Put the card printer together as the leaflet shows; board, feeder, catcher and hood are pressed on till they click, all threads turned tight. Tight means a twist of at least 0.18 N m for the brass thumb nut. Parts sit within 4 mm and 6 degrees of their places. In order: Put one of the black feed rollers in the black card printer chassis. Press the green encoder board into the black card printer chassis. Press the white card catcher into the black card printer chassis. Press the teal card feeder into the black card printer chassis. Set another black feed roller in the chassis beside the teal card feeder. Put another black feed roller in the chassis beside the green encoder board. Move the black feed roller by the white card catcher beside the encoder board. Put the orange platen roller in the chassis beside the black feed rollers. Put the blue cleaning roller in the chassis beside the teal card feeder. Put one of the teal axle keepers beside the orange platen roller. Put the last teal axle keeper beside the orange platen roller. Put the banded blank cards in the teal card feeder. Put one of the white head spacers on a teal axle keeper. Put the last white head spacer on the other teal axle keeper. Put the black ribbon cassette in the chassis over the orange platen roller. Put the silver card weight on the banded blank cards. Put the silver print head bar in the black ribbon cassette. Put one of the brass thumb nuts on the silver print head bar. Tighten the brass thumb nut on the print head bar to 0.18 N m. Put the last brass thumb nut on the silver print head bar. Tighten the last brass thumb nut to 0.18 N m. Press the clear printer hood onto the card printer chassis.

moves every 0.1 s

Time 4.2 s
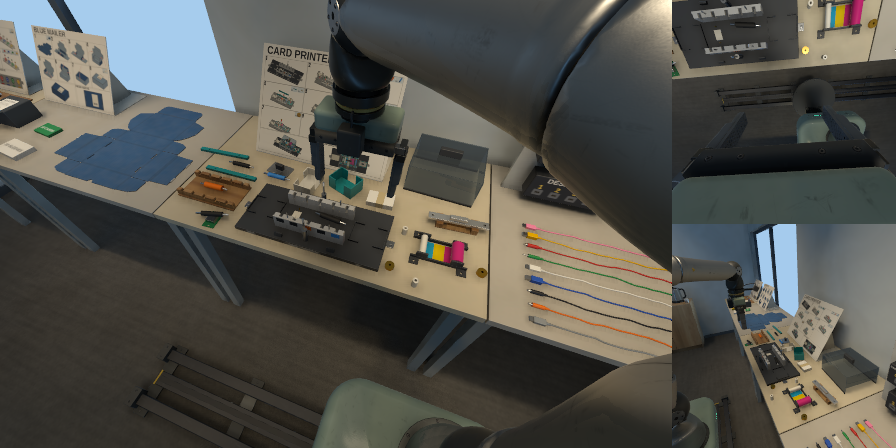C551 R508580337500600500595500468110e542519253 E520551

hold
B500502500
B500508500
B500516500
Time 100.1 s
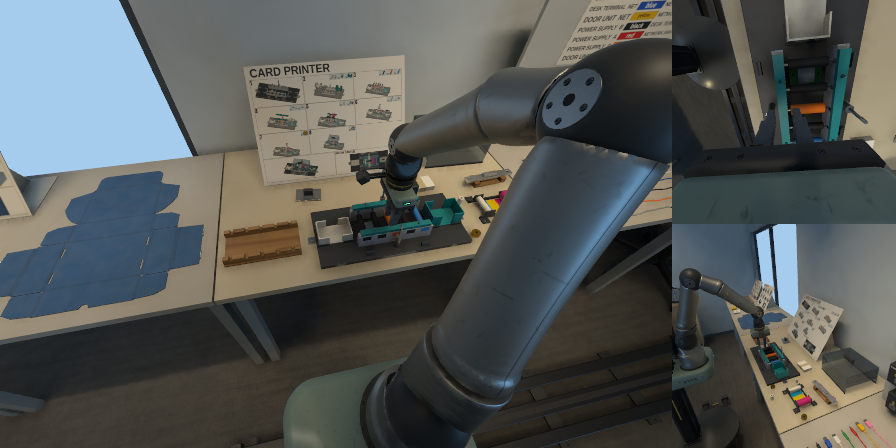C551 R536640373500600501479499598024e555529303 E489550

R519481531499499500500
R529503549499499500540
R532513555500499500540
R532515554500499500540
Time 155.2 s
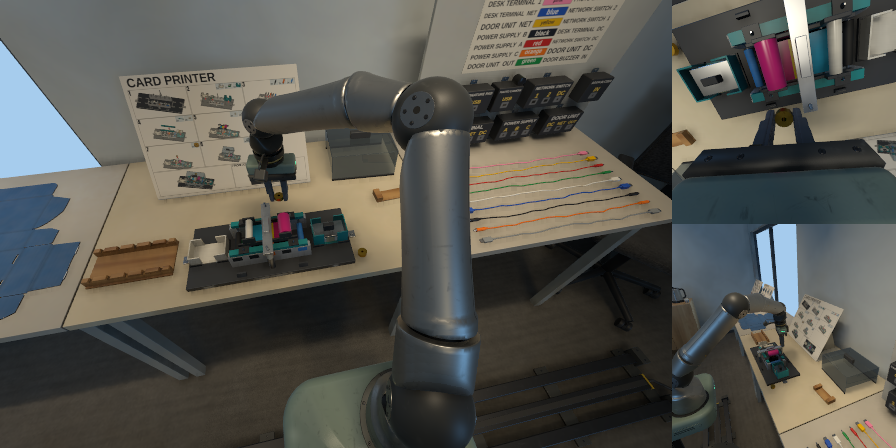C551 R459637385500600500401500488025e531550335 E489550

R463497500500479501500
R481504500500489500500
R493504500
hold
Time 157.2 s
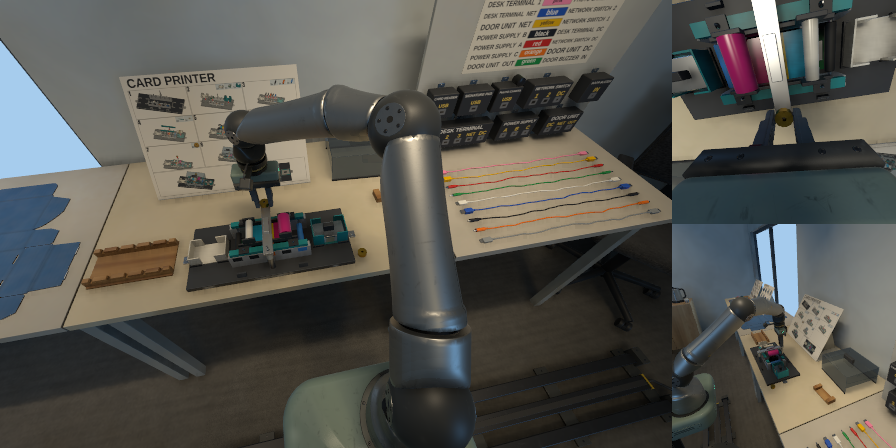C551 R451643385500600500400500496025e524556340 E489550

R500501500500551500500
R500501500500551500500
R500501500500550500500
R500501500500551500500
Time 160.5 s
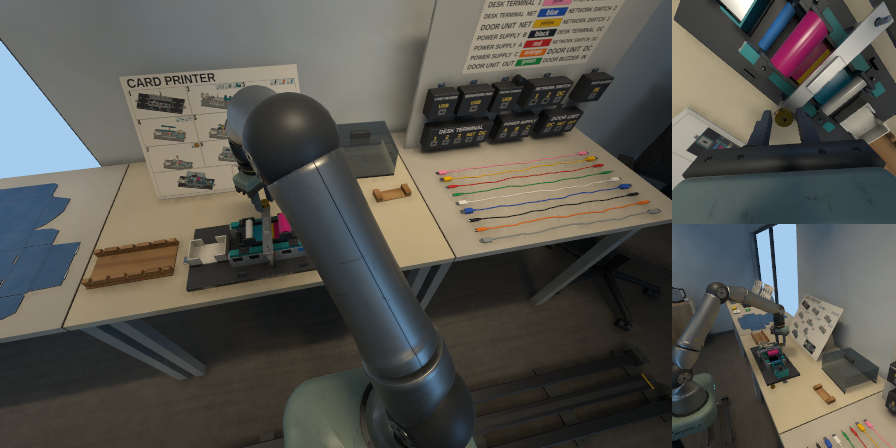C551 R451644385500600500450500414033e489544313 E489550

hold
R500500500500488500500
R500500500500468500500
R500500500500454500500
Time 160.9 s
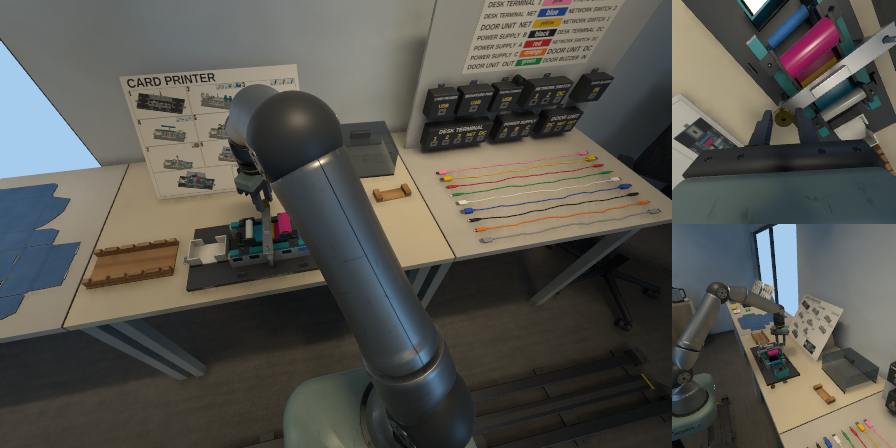C551 R451644385500600500471500404033e491544314 E489550

R500500500500450500500
R500500500500449500500
R500500500500449500500
R500500500500449500500
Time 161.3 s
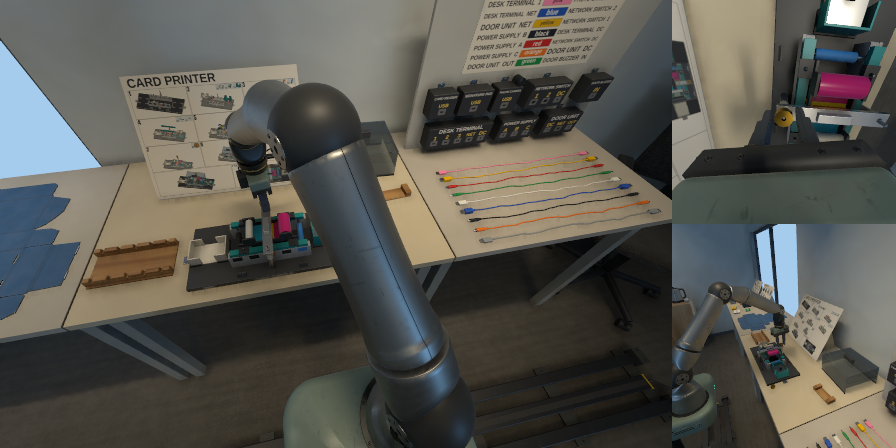C551 R451644385500600500547500412033e495544318 E489550

R500500500500449500500e515501510
R500500500500450500500
R500500500500450500500
R500500500500449500500
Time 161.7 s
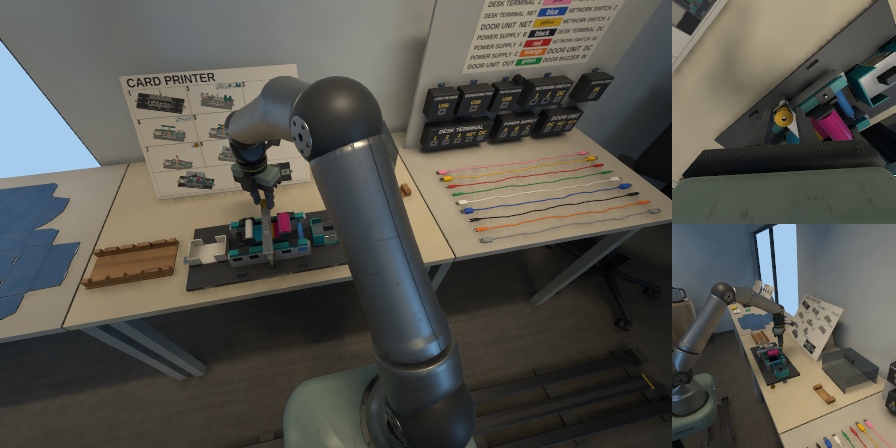C551 R451643385500600500592500461033e501544321 E489550

R500501500500449500500
R500501500500449500500
R500500500500449500500
R500499500500450500500
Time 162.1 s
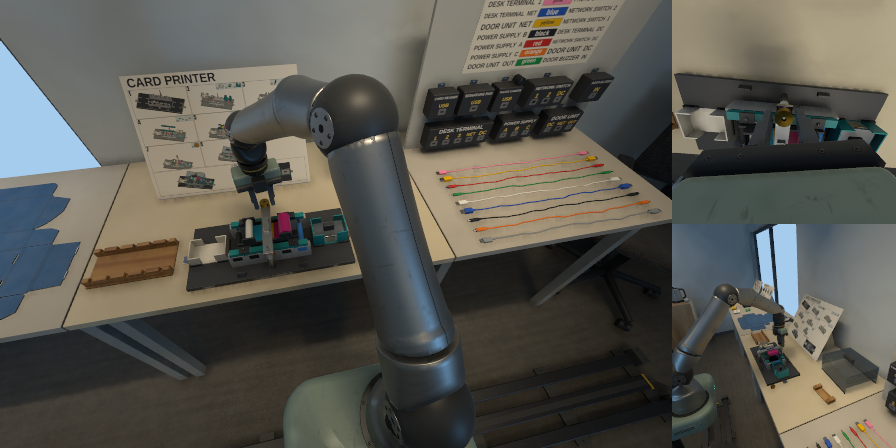C551 R451644385499600500588500547033e506545325 E489550

R500500500500450499500
R500500500500449499500
R500500500500449500500
R500500500500450500500
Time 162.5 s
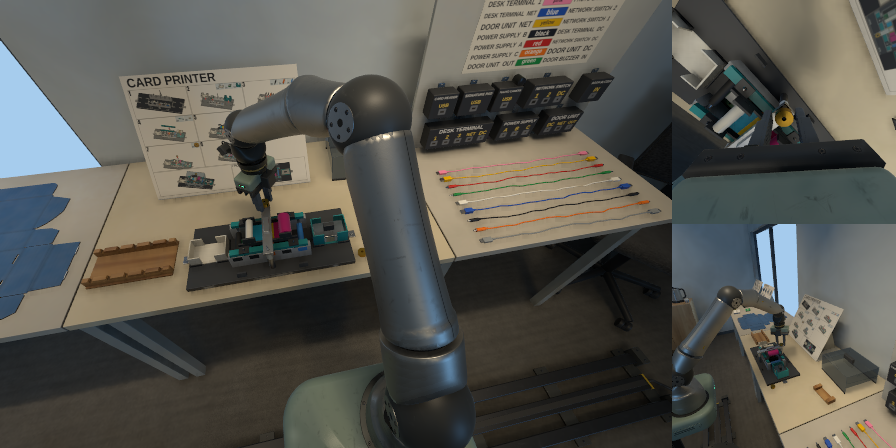C551 R451643385500600500538500592033e511547329 E489550

R500500500500449500500e514507511
R500500500500449500500
R501500500500450500500
R499501499500449500500
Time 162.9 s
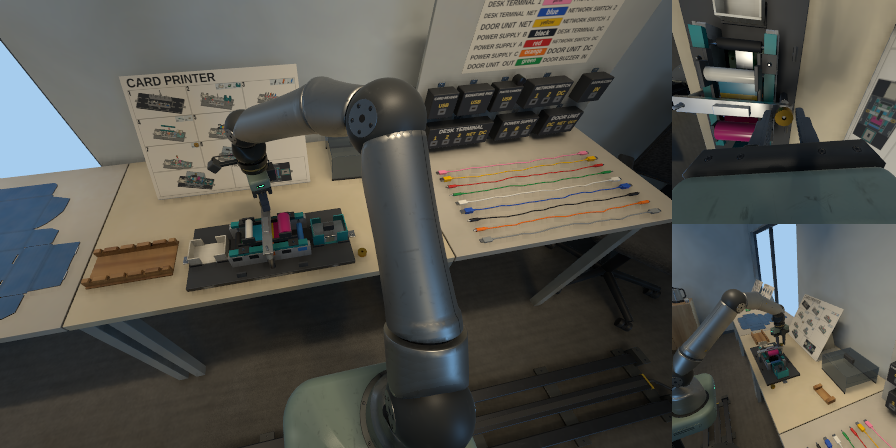C551 R451643385500600500453500588033e517549333 E489550

R500501500500449500500
R500500500500449500500
R500500500500449500500
R500500501500461500500
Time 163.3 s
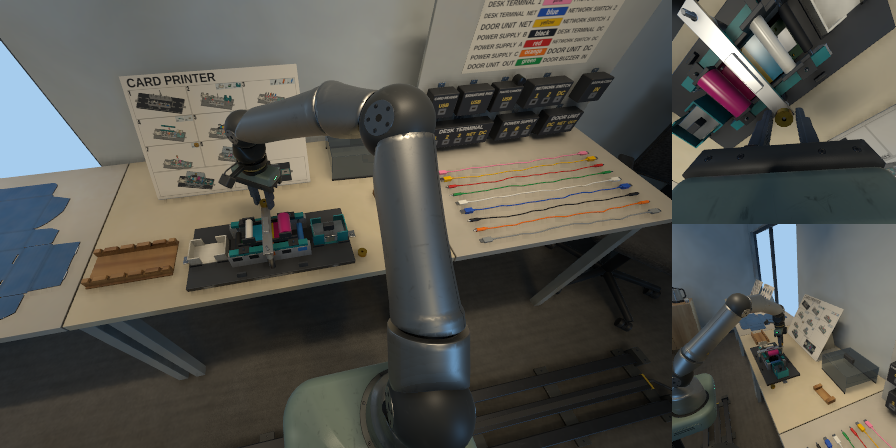C551 R451643385500600500404500529033e521553337 E489550

R500500500500483500500
R499500500500496500500
R500500500
R500500500500500500467
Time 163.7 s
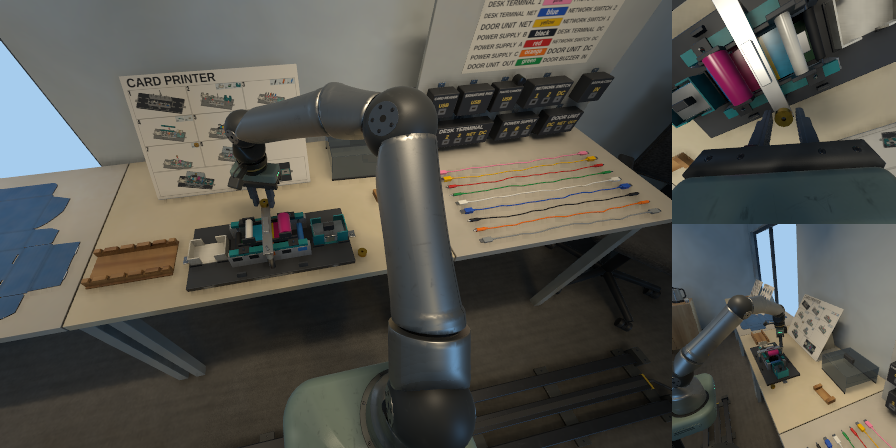C551 R451643385500600500401500513033e522554338 E489550

hold
R500500500
hold
R500500500500512500500
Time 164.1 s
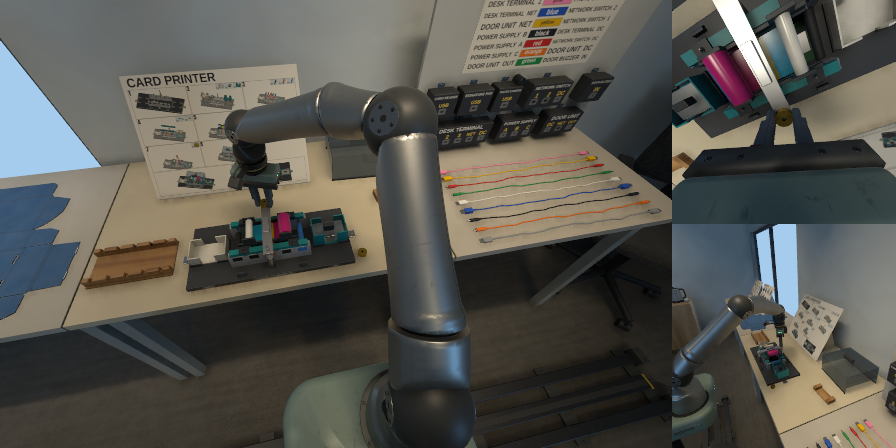C551 R451643385500600500401500513023e522554338 E489550

R500500500500533500500e495495495
R500500500500547500500
R500500500500550500500
R500500500500551500500
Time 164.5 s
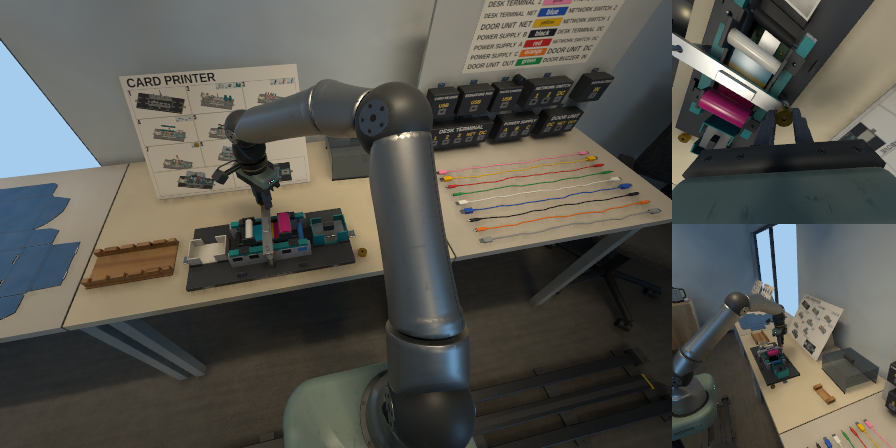C551 R451643385500600500427500569023e518551335 E489550

R500500500500551500500
R500500500500551500500
R500500500500551500500
R500500500500550500500
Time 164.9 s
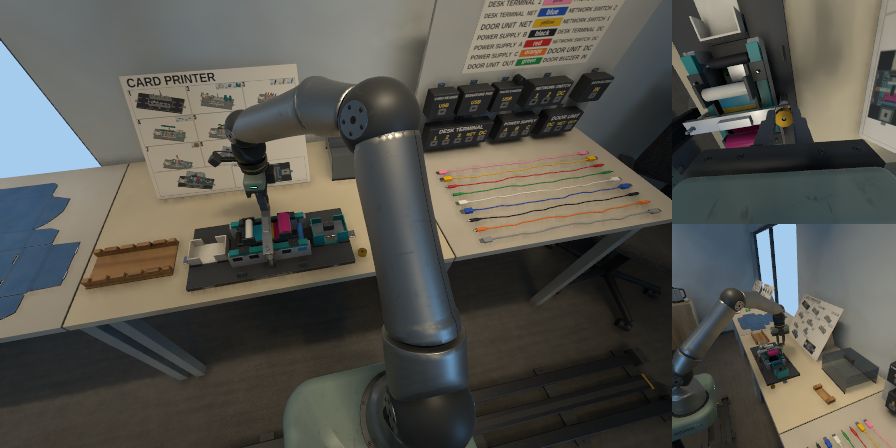C551 R451643385500600500498500600023e513548331 E489550

R500500500500551500500
R500500500500551500500e491496493
R500500500500551500500
R500500500500551500500
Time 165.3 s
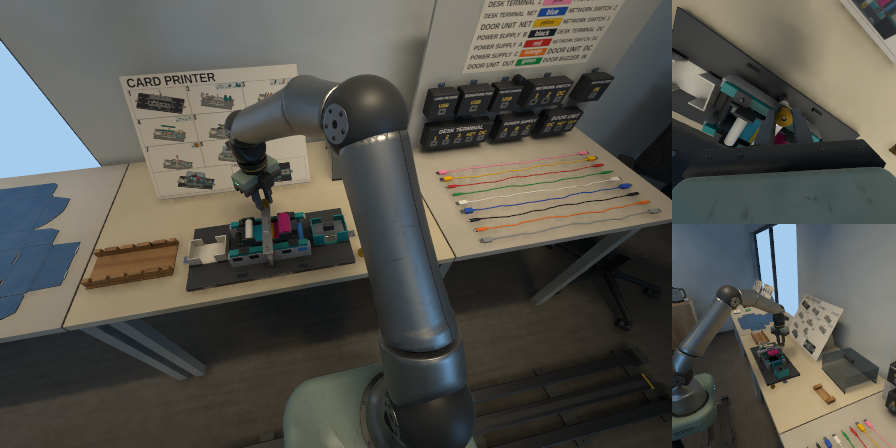C551 R450644385500600500569500572023e508546327 E489550

R500500500500551500500
R500500500500550500500
R500500500500550500500
R500500500500551500500
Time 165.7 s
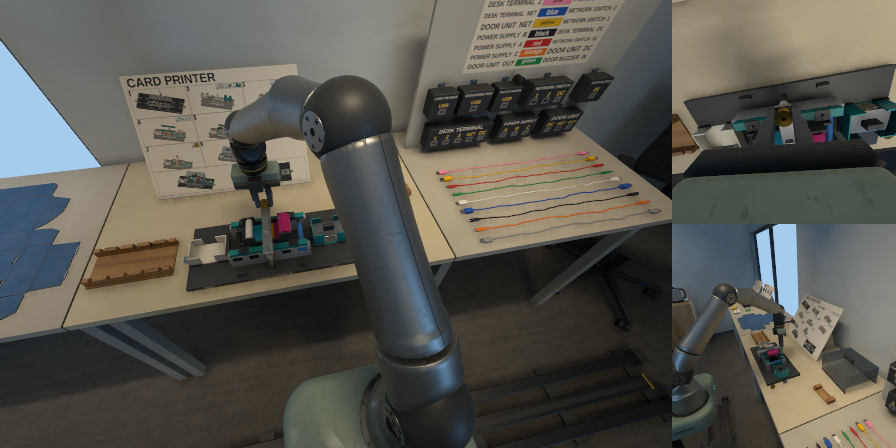C551 R451644385500600500600500503023e503544323 E489550

R500500500500551500500
R500500500500550500500
R500499500500551500500
R500499500500551500500
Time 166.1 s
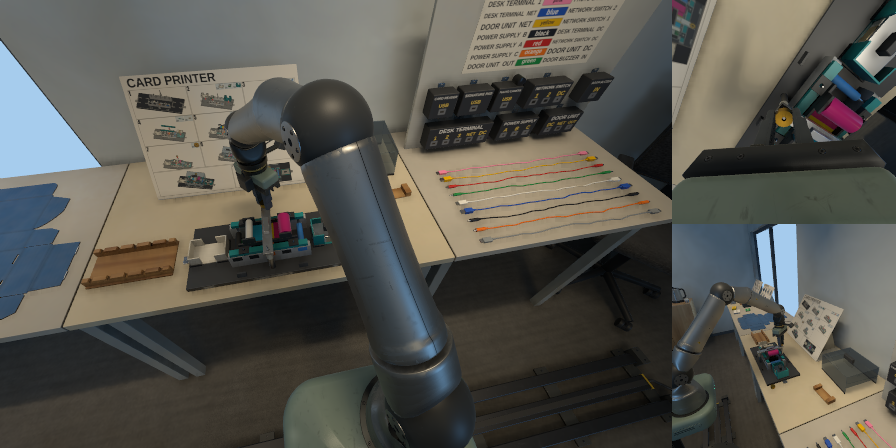C551 R451644385500600500572500431023e498544319 E489550

R500499500500551500500
R500499500500551500500
R500499500500550500500e492499494
R500499500500550500500
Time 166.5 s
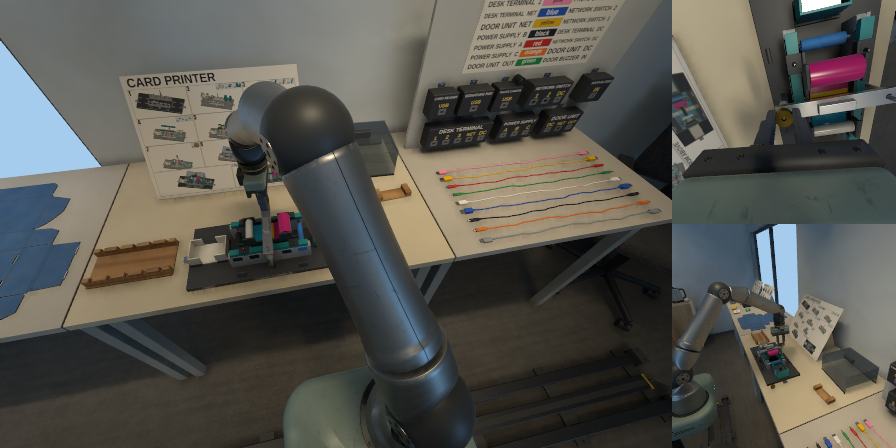C551 R451644385500600500502500400023e493544316 E489550

R500499500500551500500
R500499500500539500500
R500499500500518500500
hold
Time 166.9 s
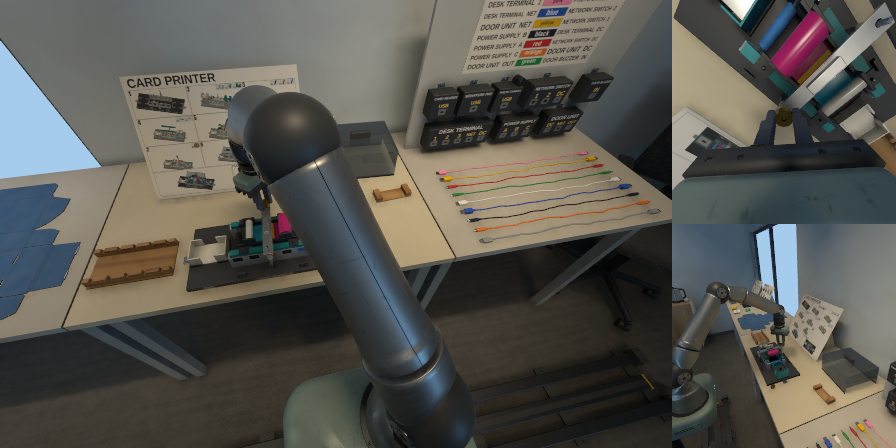C551 R451644385500600500450500414023e489545314 E489550

hold
R500499500500500500500
hold
R500499500500500500510
hold
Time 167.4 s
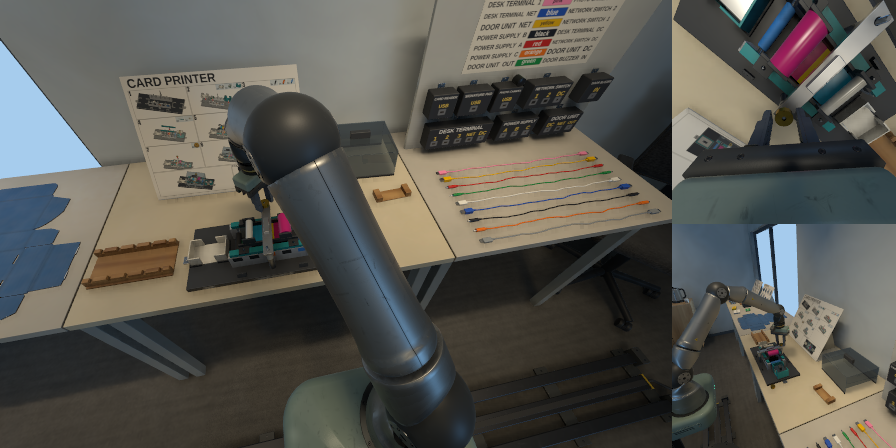C551 R451644385500600500449500414033e489544314 E489550

hold
hold
R500501500500488500500
R500501500500467500500
R500500500500454500500
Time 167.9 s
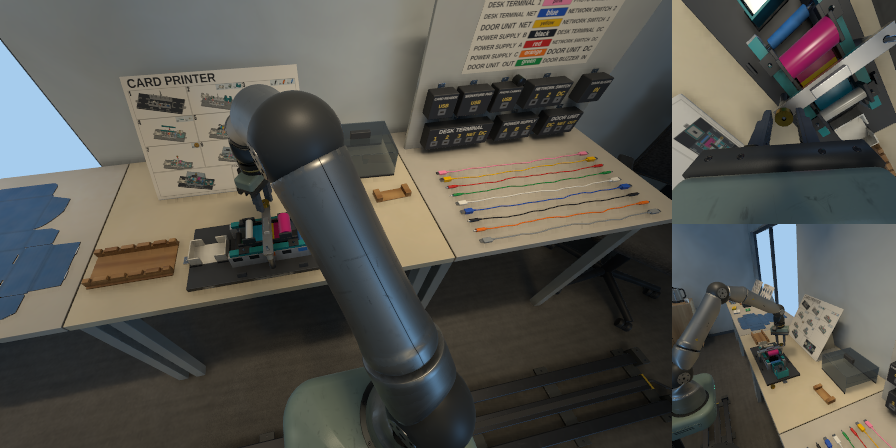C551 R451644385500600500463500407033e491544315 E489550

R500499500500450500500
R500500500500449500500
R500500500500449500500
R500500500500449500500
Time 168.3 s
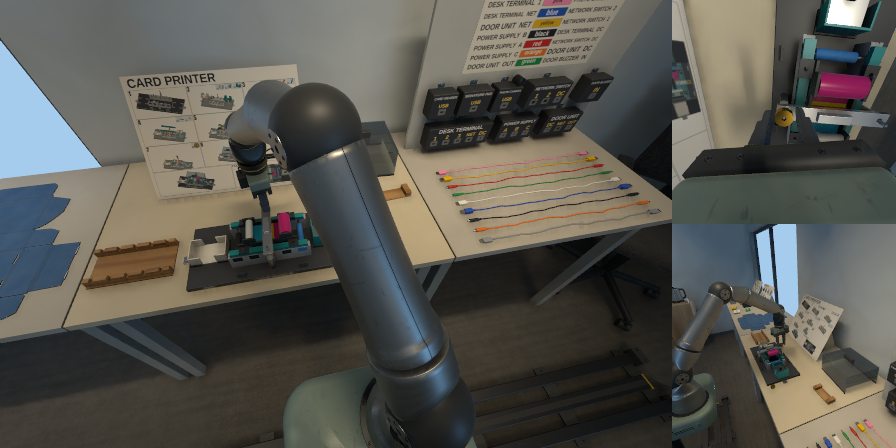C551 R451644385500600500547500412033e496544318 E489550

R500500500500450500500
R500501500500450500500
R500501500500449500500
R501500500500449500500e515502510
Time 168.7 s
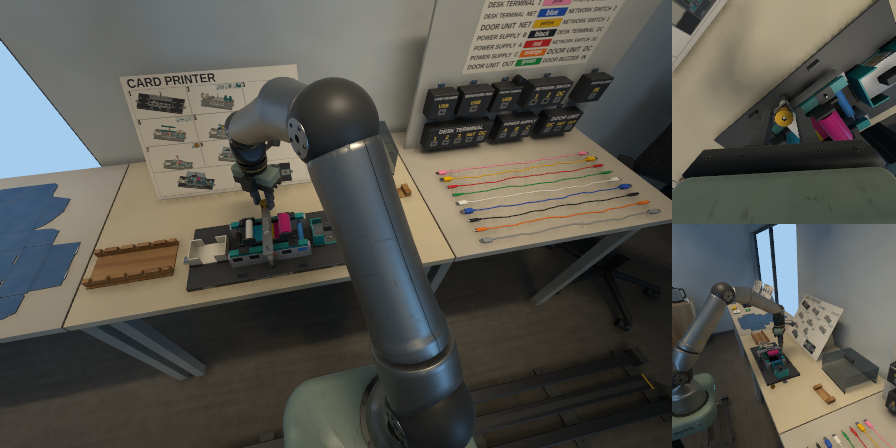C551 R450644385500600500596500471033e501544321 E489550

R501500500500450500500
R500500500500450500500
R499500499500449500500
R500500500500449500500
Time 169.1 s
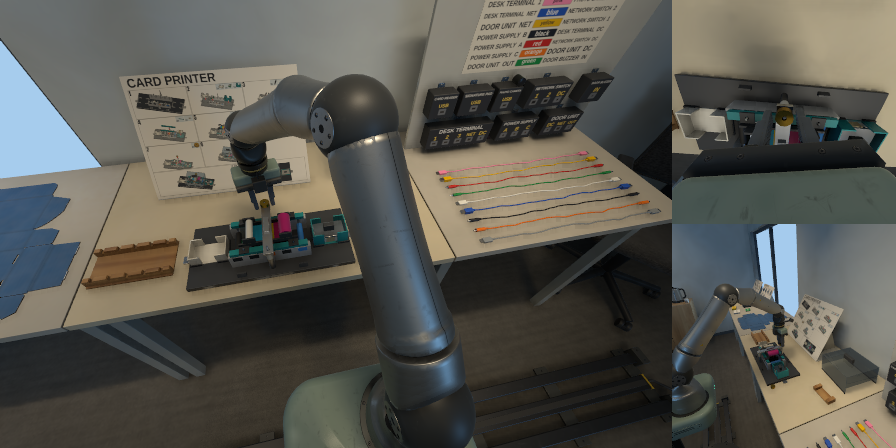C551 R451644385500600500588500547033e506545325 E489550

R500500500500449500500
R500500500500449500500
R500500500500450499500
R500500500500450499500
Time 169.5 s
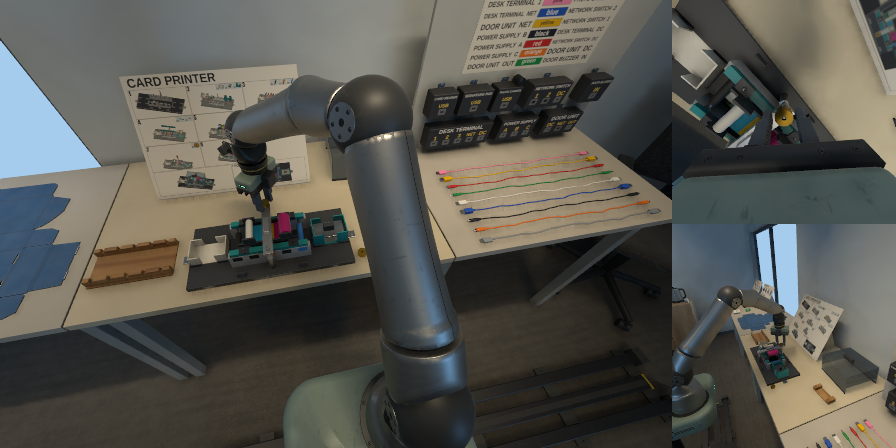C551 R451644385500600500530500596033e511547329 E489550

R500500500500449500500
R500500500500449501500e515507511
R500500500500450500500
R500500500500450500500
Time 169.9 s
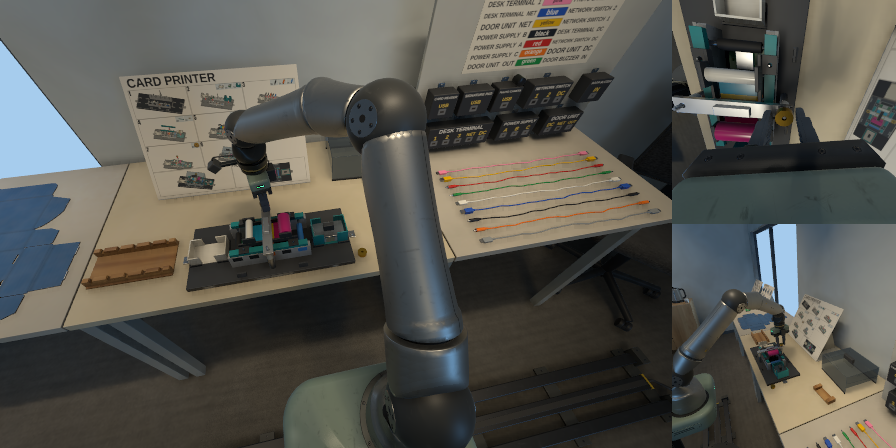C551 R451644385500600500453500589033e517550333 E489550

R499500500500449500500
R501500500500449500500
R500500500500449500500
R500500500500449500500
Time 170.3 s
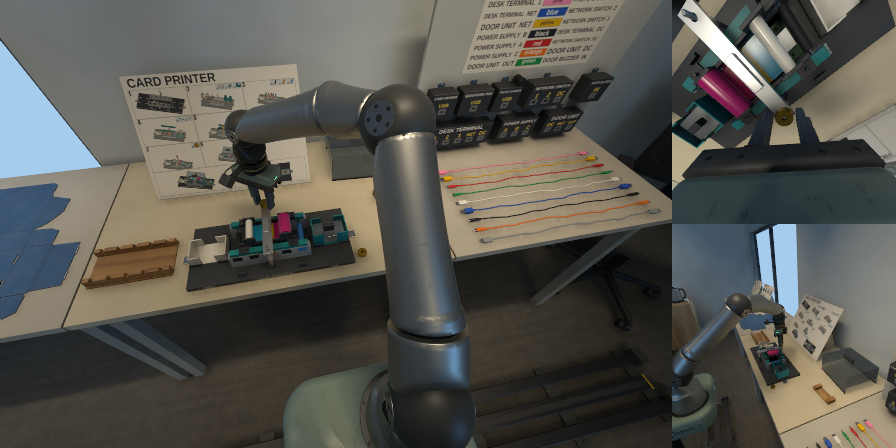C551 R451643385500600500408500539033e521553338 E489550

R500501500500450500500
R500500500500461500500e510510509
R500500500500482500500
hold
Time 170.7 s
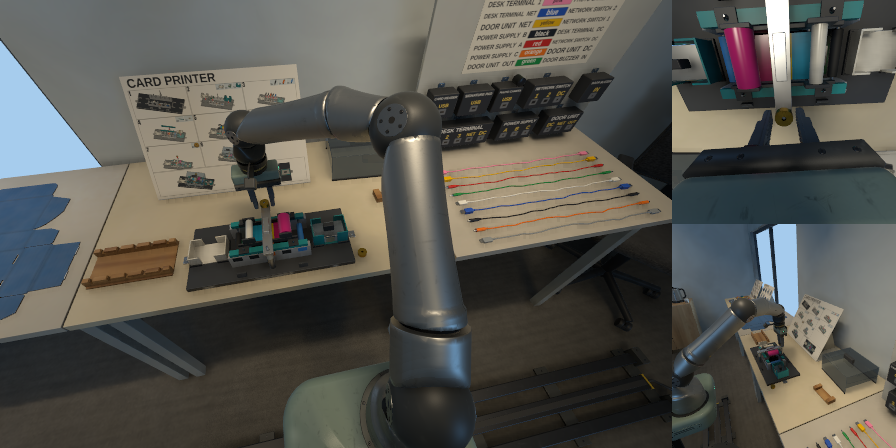C551 R451644385500600500403500475033e525557341 E489550

hold
R500500500500500500467
hold
hold
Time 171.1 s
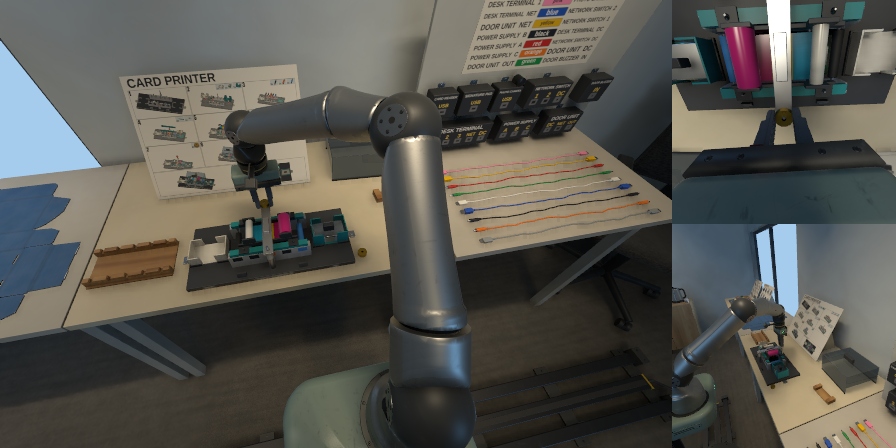C551 R451644385500600500403500475023e525557341 E489550

hold
R500500500500512500500
R500500500500533500500
R500500500500547500500
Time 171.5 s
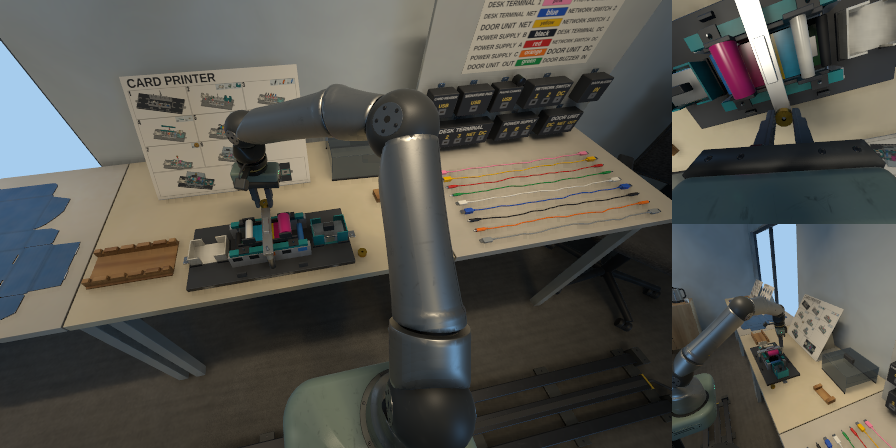C551 R451644385500600500400500498023e523556340 E489550

R500500500500550500500
R500500500500551500500
R500500500501551500500
R500500500501550500500
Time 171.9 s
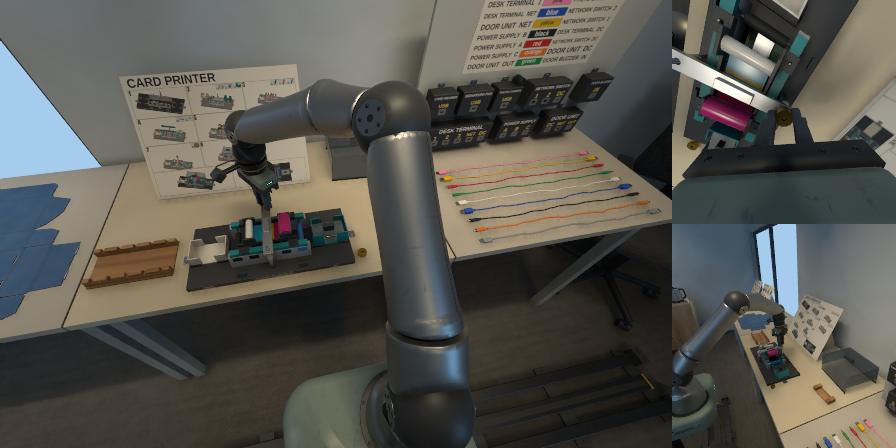C551 R451644385500600500435500576023e518551335 E489550

R500500500500550500500
R500500500500551500500e491494492
R501500500500551500500
R501500500500551500500
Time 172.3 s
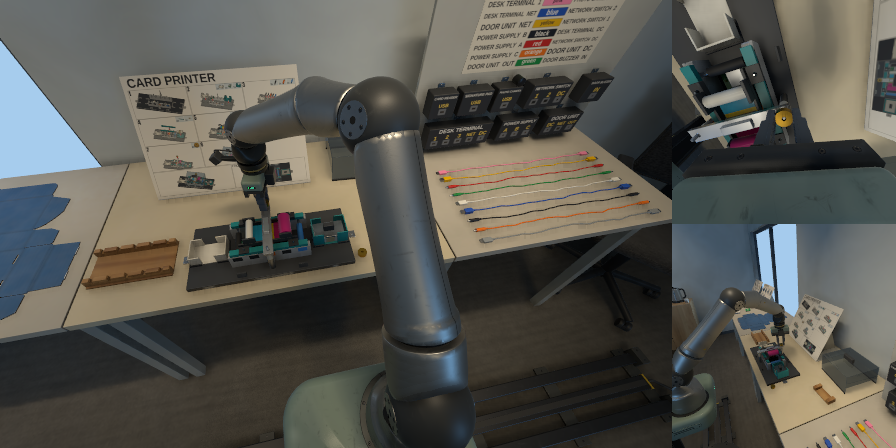C551 R450644385500600500498500600023e514548331 E489550

R501500500500551500500
R500500500500551500500
R500500500500551500500
R500500499500551500500
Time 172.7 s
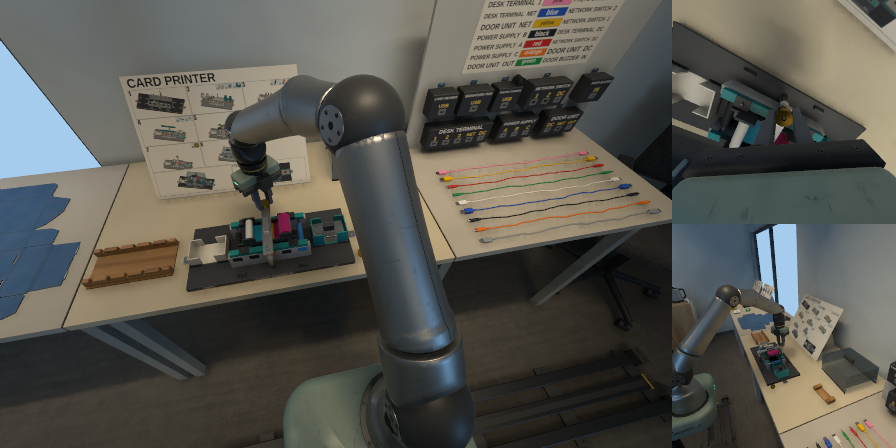C551 R451644385500600500576500565023e508546327 E489550

R500500499500550500500
R500500499500550500500
R500500499500551500500
R500500499500551500500
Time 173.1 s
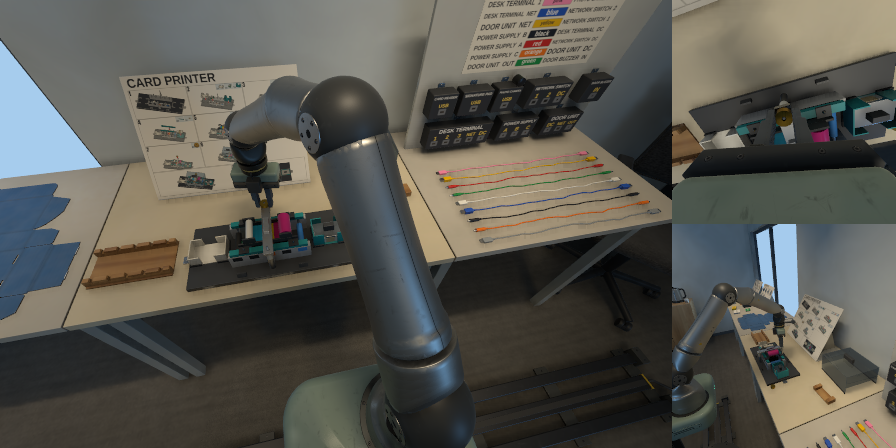C551 R451644385500600500600500492023e503544323 E489550

R500499499500551500500
R500499499500551500500e492499494
R500499499500550501500
R500499499500550501500
